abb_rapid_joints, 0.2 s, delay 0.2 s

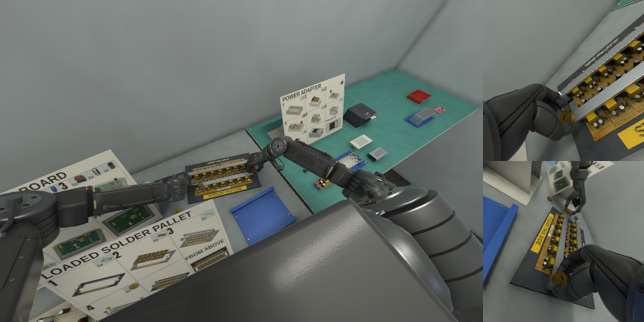R joints 14 46 -32 91 76 -56 -54, 453 -240 847, 0 0 -100, 43 90 0, 19, tips 12 23 104, 19 55 105, 5 54 105, -9 36 47, -18 35 43. L joints 72 24 -120 94 22 -57 104, 499 60 847, 0 0 -100, -100 7 0, 17, tips 17 -24 104, 20 -54 105, 4 -54 105, -8 -34 49, -18 -34 44. Torso joints 840. Base. Camera 119 -30 1498, 52 -23 -83, -40 -92 0
T_ROB_R: MoveAbsJ [14.0,46.0,-31.6,90.6,76.4,-55.6,-53.8], vmax, fine, tool0;
T_ROB_R: g_MoveTo 18.6;
T_ROB_R: Set_thumb [11.8,23.5,104.2];
T_ROB_R: Set_index [19.4,55.3,104.8];
T_ROB_R: Set_middle [4.5,54.0,104.6];
T_ROB_R: Set_ring [-8.6,36.1,47.1];
T_ROB_R: Set_little [-18.3,35.1,42.5];
T_ROB_L: MoveAbsJ [71.9,23.7,-119.7,94.3,21.9,-56.7,103.7], vmax, fine, tool0;
T_ROB_L: g_MoveTo 17.0;
T_ROB_L: Set_thumb [16.8,-24.4,103.7];
T_ROB_L: Set_index [20.2,-54.1,105.2];
T_ROB_L: Set_middle [4.3,-54.0,104.7];
T_ROB_L: Set_ring [-8.0,-34.0,48.8];
T_ROB_L: Set_little [-17.8,-33.6,44.2];
Set_torso [839.8];
Set_base [0.0,0.0,0.0];

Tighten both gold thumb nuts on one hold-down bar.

T_ROB_R: g_MoveTo 3.6;
T_ROB_R: Set_thumb [12.4,40.0,99.1];
T_ROB_R: Set_index [18.3,47.6,103.2];
T_ROB_R: Set_middle [4.5,46.6,101.7];
T_ROB_R: Set_ring [-8.9,35.4,47.0];
T_ROB_R: Set_little [-17.7,34.3,43.2];
T_ROB_L: MoveAbsJ [75.6,25.8,-124.4,94.4,19.8,-42.0,93.4], vmax, fine, tool0;
T_ROB_L: g_MoveTo 0.6;
T_ROB_L: Set_thumb [13.8,-51.6,91.7];
T_ROB_L: Set_index [18.0,-40.1,100.2];
T_ROB_L: Set_middle [4.2,-42.0,99.3];
T_ROB_L: Set_ring [-8.5,-34.8,47.8];
T_ROB_L: Set_little [-17.6,-34.0,43.4];
